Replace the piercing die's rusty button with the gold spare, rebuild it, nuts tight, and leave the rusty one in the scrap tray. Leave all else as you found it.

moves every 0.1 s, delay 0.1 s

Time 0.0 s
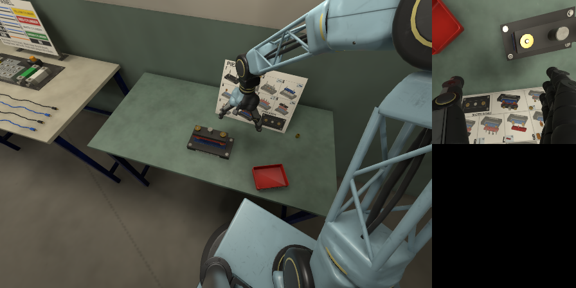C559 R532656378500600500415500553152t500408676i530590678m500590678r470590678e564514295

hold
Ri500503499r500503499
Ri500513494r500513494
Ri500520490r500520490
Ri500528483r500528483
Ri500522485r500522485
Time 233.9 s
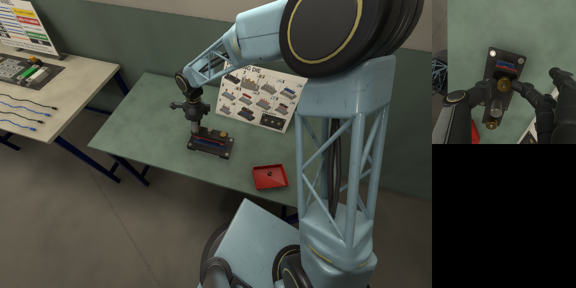C559 R481668376500600500517500599023t500476675i530594676m500522677r470595676e541526310

R500501499500549500500
R500501499500549500500t500509497m500486495
R500501499500549499500t500504499m500494498
R500501499500549499500t500499500m500500501
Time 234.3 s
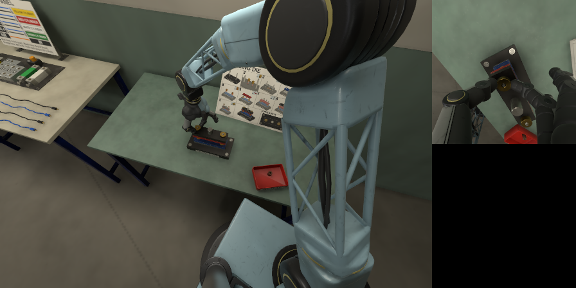C559 R481668376500600500578500562023t500475675i530594676m500522677r470595676e533524305

R500501500500527500500m500501500
R501501500500489500500t500499500e507501505
R501500500500461500500t500499500m500500499
R500500500500452500500t500497500i500504498m500502500r500504498
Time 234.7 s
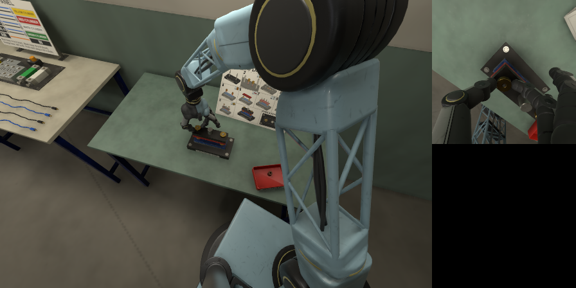C559 R481668376500600500587500549027t500474675i530594676m500524678r470595676e530524303

R500500499500451500500t500497500m500504500
R501500500500451500500t500497500
R501499500500451501500i500510495r500510495
R500499500500452501500i500518490r500515491
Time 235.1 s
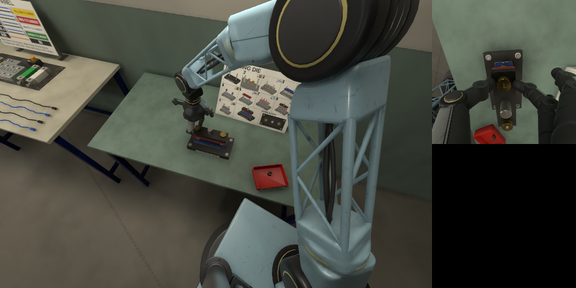C559 R481668376500600500531499595033t500471675i530598674m500527678r470599674e537525308

R500499500500452500500r500516490
R500500500500452500500t500502500i500519487m500498500r500519486
R500500500500452500500t500504500m500496500
R501500500500455500500e521509513
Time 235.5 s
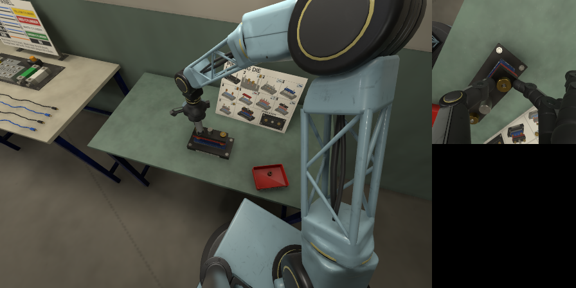C559 R480668376500600500452500588032t500471675i530623659m500526678r470622659e547528313

R500499500500472500500t500504500m500496500
R501499501499494500500t500504500m500496500
R500499500499519500500t500501500m500499500
R500500500500539500500t500505498i500499501m500492497r500496504
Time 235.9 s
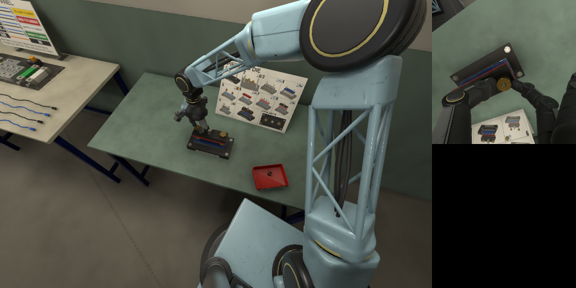C559 R481668376500600500436500576026t500474676i530624658m500523678r470625657e550530316

R500499499500548500500t500509497i500495505m500486495r500493506
R499499499500549500500t500511496i500491508m500484494r500493506
R500499500500549500500i500492507m500484495r500492506
R499499500500548500500t500511497i500492506r500492506
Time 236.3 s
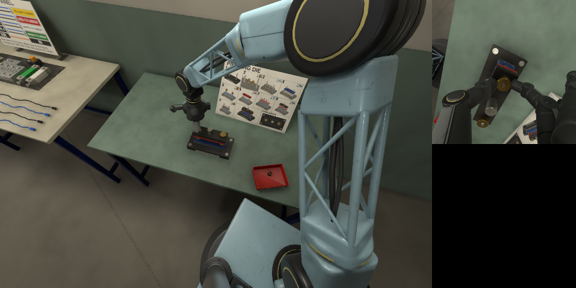C559 R481668376500600500509500600023t500475675i530616664m500522677r470617663e541526310

R499499500500548500500i500492505r500492506
R499499500500548500500r500492505
R499499500500549499500t500509497i500501500m500487495r500494504
R499499500500549499500t500504499m500494498r500500499e484497491
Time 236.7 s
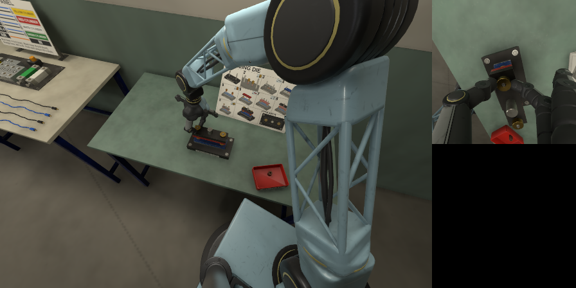C559 R481668376500600499573500568023t500475676i530605673m500522677r470608670e533524305

R500499501500548500500t500499500i500506496m500499500r500505497
R500499501501526500500i500503498m500500499
R500500500501488500500t500499500m500501500
R500500500500461500500t500499500
